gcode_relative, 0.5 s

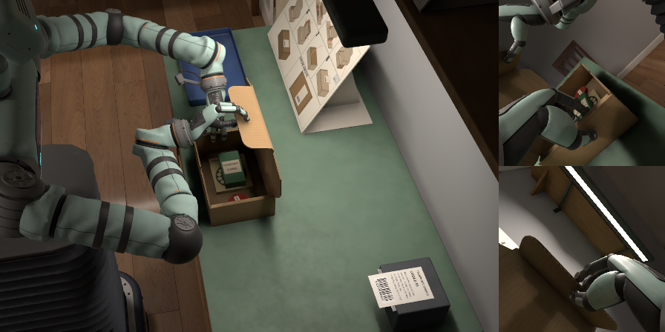R 539 -6 1024, 92 0 -38, 38 0 92, 5, tips 15 33 104, 23 50 106, 5 52 107. L 499 114 857, 1 -21 -98, -7 97 -21, 8, tips 14 -27 105, 25 -47 105, 2 -49 106. Base. Camera 363 -1068 2095, 12 65 -75, 98 -19 -1

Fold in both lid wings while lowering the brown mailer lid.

T1 G91 G1 X-27.8 Y-42.7 Z29.4 A2.9 B16.3 C1.4 S29.9
T1 M100 (thumb) -1.4 -10.8 0.9
T1 M100 (index) -4.4 7.6 0.7
T1 M100 (middle) -0.7 6.1 -0.6
T2 G91 G1 X-0.1 Y6.4 Z28.7 A-7.2 B7.3 C10.4 S26.3
T2 M100 (thumb) -1.1 10.0 0.5
T2 M100 (index) -5.6 -12.7 0.1
T2 M100 (middle) 0.9 -10.4 -0.3
